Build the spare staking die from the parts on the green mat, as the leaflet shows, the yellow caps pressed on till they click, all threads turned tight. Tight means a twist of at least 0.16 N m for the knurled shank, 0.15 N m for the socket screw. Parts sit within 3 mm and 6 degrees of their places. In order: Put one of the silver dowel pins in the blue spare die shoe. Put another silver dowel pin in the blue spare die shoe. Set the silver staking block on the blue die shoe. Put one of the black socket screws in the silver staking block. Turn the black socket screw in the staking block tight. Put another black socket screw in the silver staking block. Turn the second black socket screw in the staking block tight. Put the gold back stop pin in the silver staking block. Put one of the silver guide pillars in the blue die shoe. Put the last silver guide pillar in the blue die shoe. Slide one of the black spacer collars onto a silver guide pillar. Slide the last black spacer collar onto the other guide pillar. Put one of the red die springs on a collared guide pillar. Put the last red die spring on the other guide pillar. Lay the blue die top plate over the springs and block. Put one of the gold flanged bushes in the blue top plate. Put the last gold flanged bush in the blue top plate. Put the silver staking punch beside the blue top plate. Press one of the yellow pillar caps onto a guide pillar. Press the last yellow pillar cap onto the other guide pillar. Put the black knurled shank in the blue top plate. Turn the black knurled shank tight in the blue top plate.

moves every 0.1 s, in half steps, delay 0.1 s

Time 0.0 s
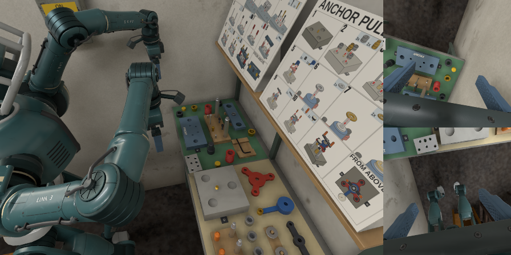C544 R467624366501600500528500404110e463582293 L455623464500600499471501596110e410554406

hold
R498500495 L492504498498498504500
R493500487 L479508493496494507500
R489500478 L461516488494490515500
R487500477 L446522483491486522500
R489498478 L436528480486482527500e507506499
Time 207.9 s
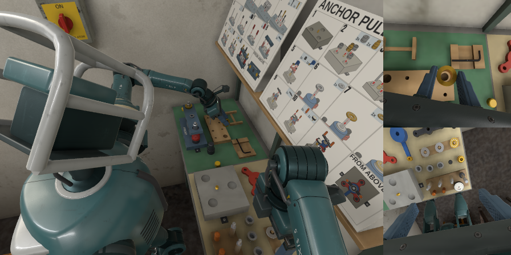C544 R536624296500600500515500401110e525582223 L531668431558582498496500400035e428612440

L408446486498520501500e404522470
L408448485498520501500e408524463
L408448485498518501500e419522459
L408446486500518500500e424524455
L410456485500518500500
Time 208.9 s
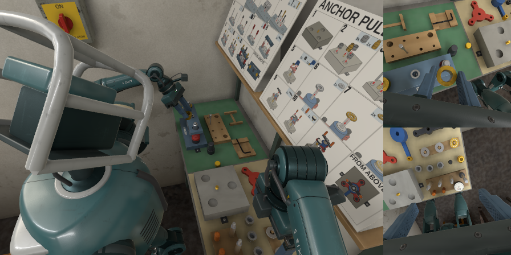C544 R536624296501600500515500401110e526582223 L490652424555582482468500405035e389621420

hold
hold
L520500494e516504514
L537502489
L537502489501500502500
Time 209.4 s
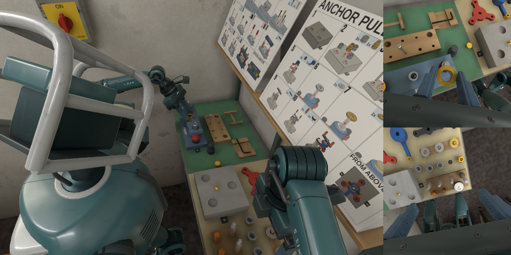C544 R536624296501600500515500401110e525582223 L493654424555582482468500405035e389621421

L526502493
L515500494502500499500
L507502496
L502510499
L500516500
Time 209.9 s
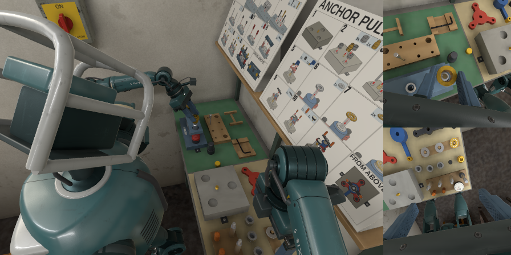C544 R536624296501600500515500401110e525582223 L498655422554582482468501405035e395620425

L500522500
L500526500
L501528502
L501530502
L500526500
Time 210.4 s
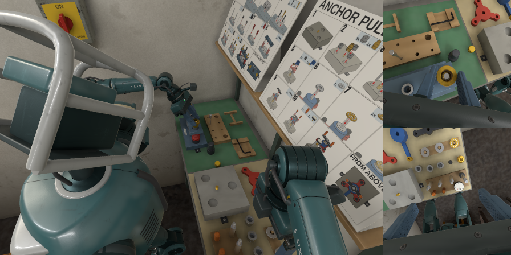C544 R536624296501600500515500401110e525582223 L498661422554582482468501405035e394619425

L500520500e497504499
L498518501e499508498
L497518499
L499518498
L499516498
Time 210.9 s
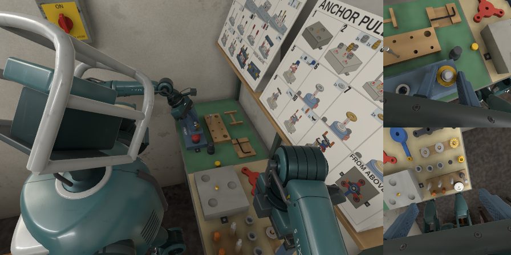C544 R536624296501600500515500401110e525582223 L498667422555582482468501405035e394620425

L497510499
hold
hold
L500500500500500500500
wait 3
L500500500500500500510
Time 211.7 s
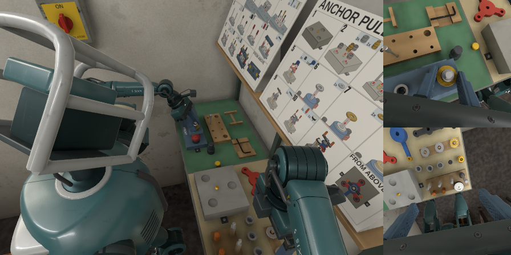C544 R536624296501600500515500401110e525582223 L498668422555582482468501405035e394620425

L500500500500500500508
hold
hold
L500496500
L500484500499500503500
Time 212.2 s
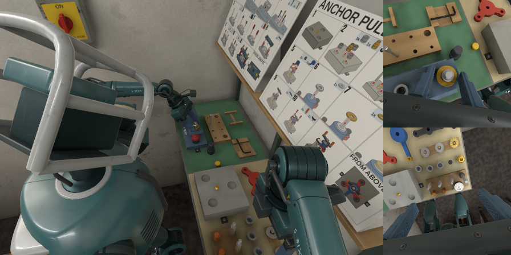C544 R536624296501600500515500401110e525582223 L498668422555582482468501405043e394620425

L499468498
L499454498
L500448500
L505450504500498500500
L516468521501490502500e518500513
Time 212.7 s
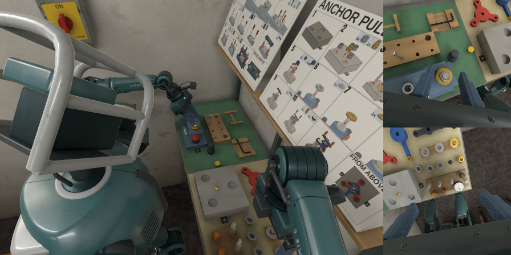C544 R536624296501600500515500401110e525582223 L498658422554582482468500405043e394619425

L535506552502476508500e537490528
L549538576502464512481e554482537
L554554584501458515500e566482539
L554556584502458512500
L550554580502460512500
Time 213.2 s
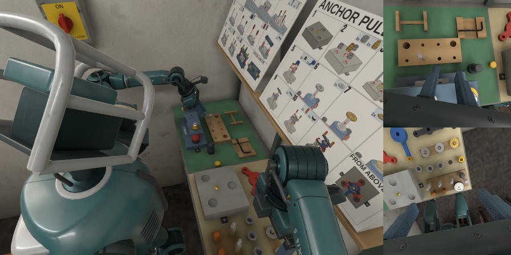C544 R536624296501600500515500401110e525582223 L509663438549587497495499400025e406616433

L542548570501464511500
L532536551500472509500
L520522533500482504500
L508510516
hold
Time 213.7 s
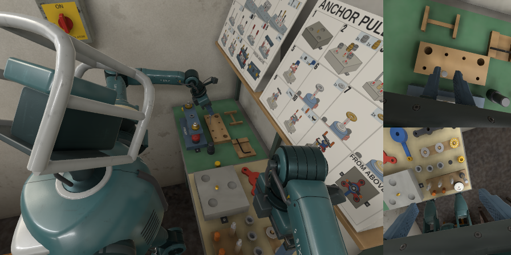C544 R536624296501600500515500401110e525582223 L517672452542591508520500402024e421613439

hold
L500510500
L500522500
L500526500501500502500
L500522500
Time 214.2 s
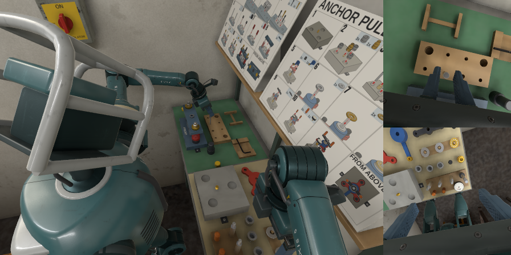C544 R536624296501600500515500401110e525582223 L517675453542591508520500402024e421613439

L500514500
hold
hold
L500498500500500500476
hold
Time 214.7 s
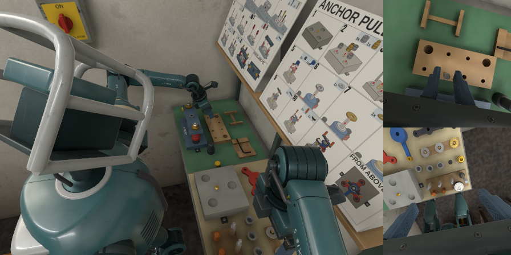C544 R536624296501600500515500401110e525582223 L517678453541591509520500402024e422613439

L500500500
hold
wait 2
L500498500
L500484500
L500468500
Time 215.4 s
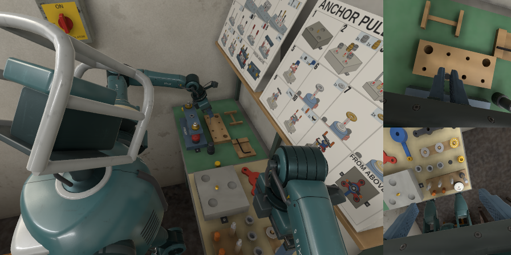C544 R536624296501600500515500401110e525582223 L517677453541591509520500402011e422613439

L500452500
L500442500
L498426496
L489412492
L464418483e467514488
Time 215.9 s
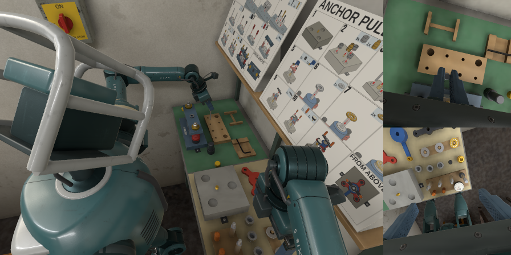C544 R536624296501600500515500401110e525582223 L517664453541591509520501402011e420613439

L437434475
L419452468
L413464465
L413474465
L421482467e434524461
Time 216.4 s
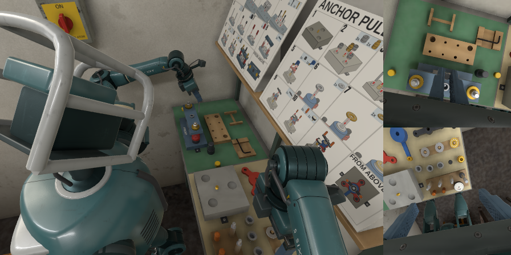C544 R536624296501600500515500401110e525582223 L501647446541591509520501402011e406617433

L445498477497500499500
L471514488
L490516494
hold
hold
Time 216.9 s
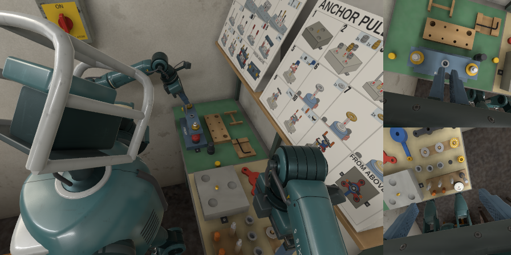C544 R536624296501600500515500401110e525582223 L489647440542590508520500402011e395620426

hold
L516500505
L529502507501500502500
L529502507
L521502505
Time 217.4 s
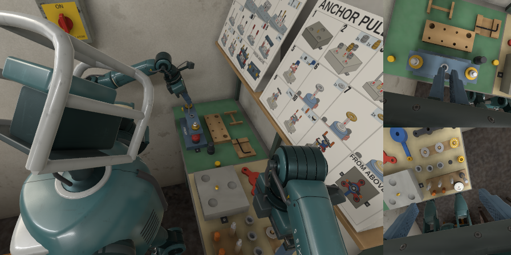C544 R536624296501600500515500401110e525582223 L492648441541591508520500402011e398619428

L511502503
L505504502
L503510501
L500518500
L500526500
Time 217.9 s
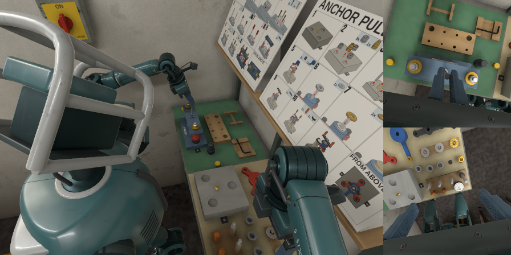C544 R536624296501600500515500401110e525582223 L495649442541591509520500402011e400618429

L500534500e498506496
L500542500e493508495
L500546500e493504495
L500546500e491500496
L500542500e496500497
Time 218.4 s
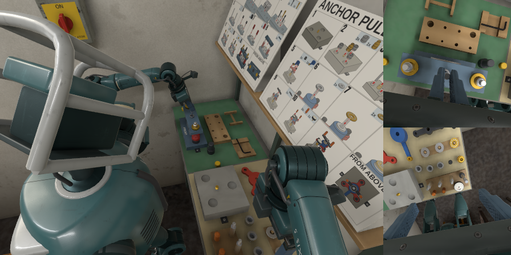C544 R536624296501600500515500401110e525582223 L495660442541591508520500402011e399619428

L498530501
L500520500
L499518498
L500516500
L500508500
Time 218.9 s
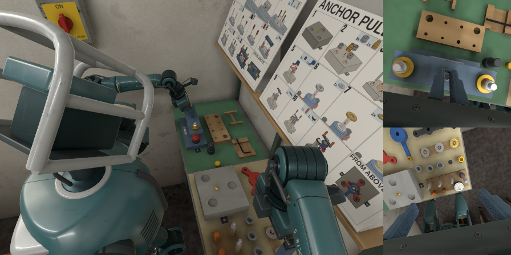C544 R536624296501600500515500401110e525582223 L495666442541591509520500402011e398619428

hold
hold
L501502502500500500500
hold
hold
hold
L500500500
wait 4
L500500500500500500510
hold
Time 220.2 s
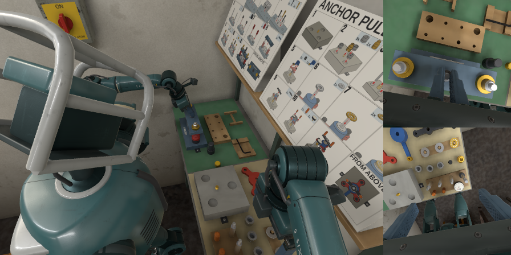C544 R536624296501600500515500401110e525582223 L495666442542590509520500402011e398619428

hold
hold
L500494500
L500480500501500502500
L491470514500496500516
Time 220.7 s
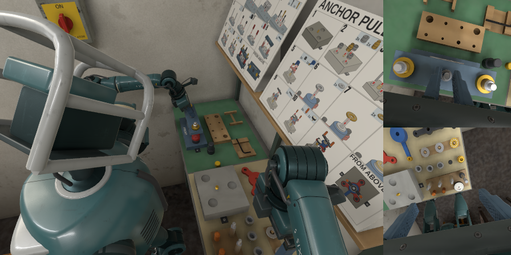C544 R536624296501600500515500401110e525582223 L495665442542591509520500402021e398619428

L477468537500490496500
L464474565503484489500e465516473
L455484581504480486500e460520467
L452500589505482484500e464522467
L456512592507490478500e469526467
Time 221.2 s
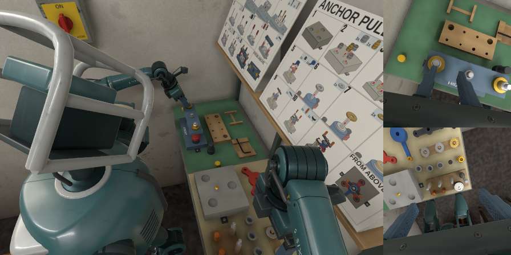C544 R536624296501600500515500401110e525581223 L486659456547587516532500405037e392621423

L464530590508496477500e475532470
L475548581508500477500e490536481
L489566574508492482500e502534492
L502578567507476487500e514526504
L510582561503464494500e522514516
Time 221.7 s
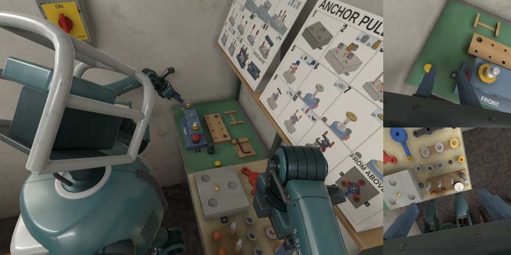C544 R536624296501600500515500401110e525582223 L480671478560576525539500408037e388629417

L512582552502458499500e529514521
L511568542502462499500e531518520
L509546529502470499500
L505526518500482500500
hold
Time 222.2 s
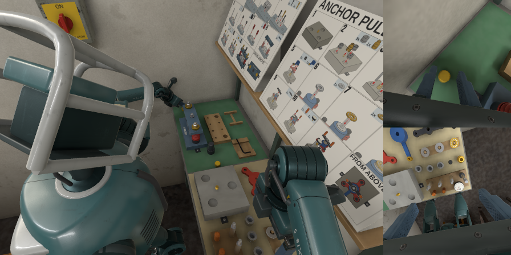C544 R536624296501600500515500401110e525582223 L482688489551574543565500424037e394633421

L501502502
L502500499
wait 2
L502512499
L502524499
L502528499
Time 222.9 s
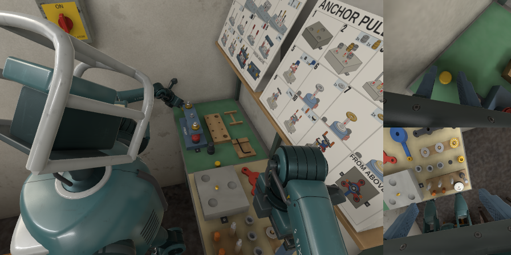C544 R536624296501600500515500401110e525582223 L482690489550574544566500425037e396634422

L499526498
L499516498
hold
hold
L500500500501498502476
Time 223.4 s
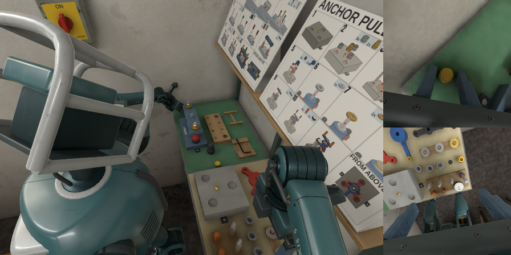C544 R536624296501600500515500401110e525582223 L483695489550574544566500425037e396635423

hold
L500500500500500500500
hold
hold
hold
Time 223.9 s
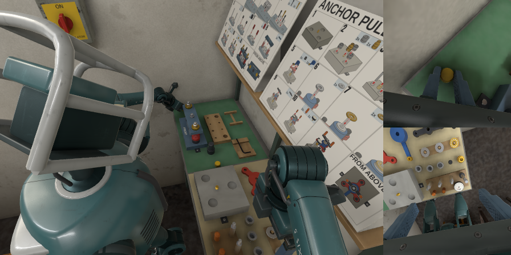C544 R536624296501600500515500401110e525582223 L483695489550575544566500425024e397635423

L500496500
L500482500
L500462500
L500436500e493488499
L502414499e489486497
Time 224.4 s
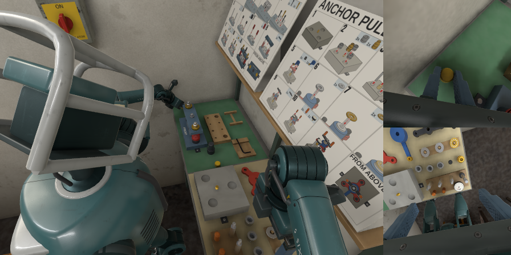C544 R536624296501600500515500401110e525582223 L482690489550575544566500425024e396633422

L502404487e488488495
L503404471
L503418446
L504434423
L504446410e477500478
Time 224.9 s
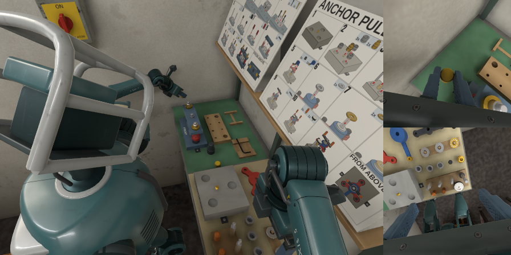C544 R536624296501600500515500401110e525582223 L483668483550574545566500425024e391630420

L505454407e480506479
L506460409e483506482
L505468416e489502488
L505488441
L503510467
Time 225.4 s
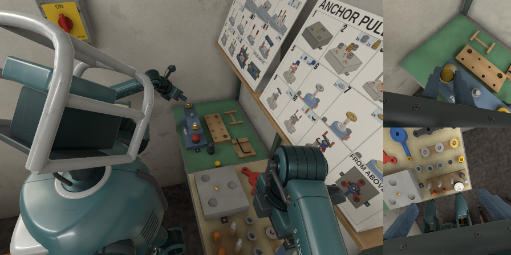C544 R536624296501600500515500401110e526581223 L484655458550574545566501425024e386630415

L501512486
L500506496499500498500
hold
hold
L516500514
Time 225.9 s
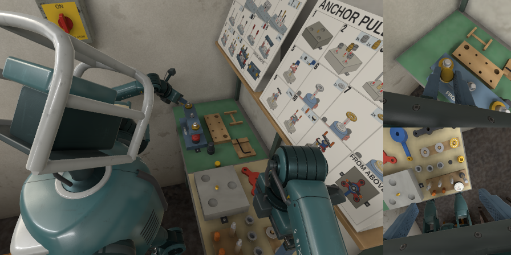C544 R536624296501600500515500401110e525582223 L484657455550574545566500425024e385631414

L530500527
L530502527
L521504518
L510504510
L506504506
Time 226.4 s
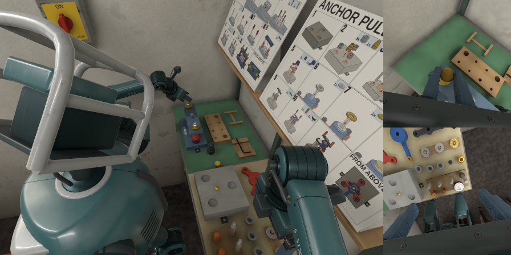C544 R536624296501600500515500401110e525582223 L490657460550574544566500425024e390629420

L502510504
L500516500
L500520500e498508496
L500522500e500512496
L500520500e498506496
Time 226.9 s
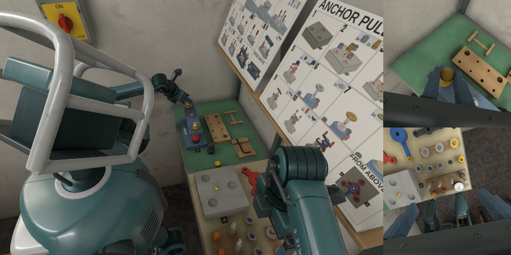C544 R536624296501600500515500401110e525582223 L490660461550574545566500425024e391629420

L499522498
L498524501
L498520501
L498508501
L498498501
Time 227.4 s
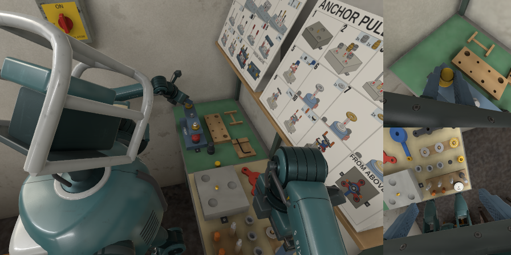C544 R536624295501600500515500401110e526582223 L491661461551573546566500425024e390630419

L500496500
hold
hold
L500496500500502500500
hold
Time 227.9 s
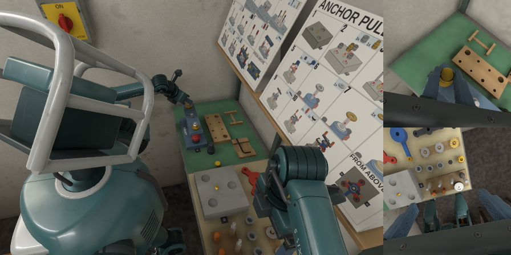C544 R536624296501600500515500401110e525582223 L491661461550574544566500425024e391629420

hold
L499500498
L499502498500500500510
L500502500500500500509
hold
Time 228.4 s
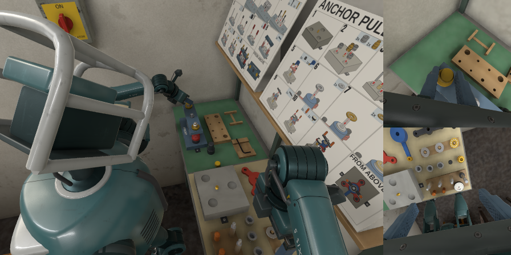C544 R536624296501600500515500401110e525582223 L491661461550574544566500425033e391629420

hold
L500498500
L499482498
L502464495500498500504
L511458474496496505500e519494519
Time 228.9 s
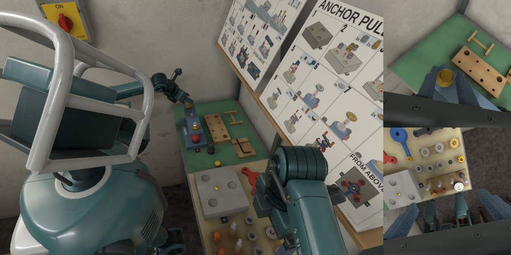C544 R536624296501600500515500401110e525582223 L490659461550574544566500425033e391629420

L523466449491494509500e539486534
L535490422487492514500e557476547
L542514405484490517500e575466555
L544526399481488519500e587460558
L544526399481488519500e603460554
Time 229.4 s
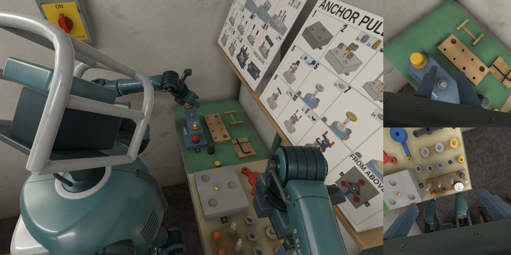C544 R536624296501600500515500401110e525582223 L498655443539583539571500430037e402624429

L543526398483490518500
L543526398482490517500
L544526395480488518500
L544526395479488516500
L545524397479488516500
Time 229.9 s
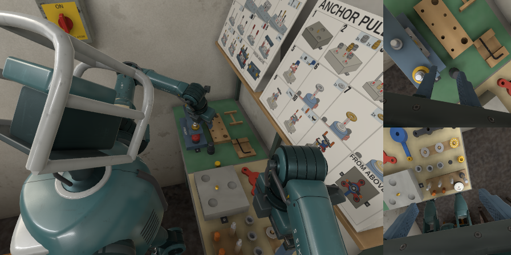C544 R536624296501600500515500401110e525582223 L510662416521594527578501438037e432611441

L543530398479490516500
L538548409482492512500e604480483
L531570427484492508500e586494479
L519588458e558508485
L508594485496498502500
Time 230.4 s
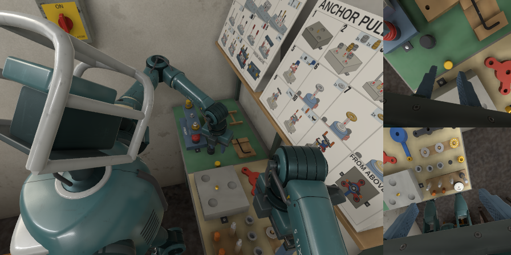C544 R536624296501600500515500401110e526582223 L520676393508599513583501445037e463605438

L501576497
L498552501
L499524503
L501508502
hold
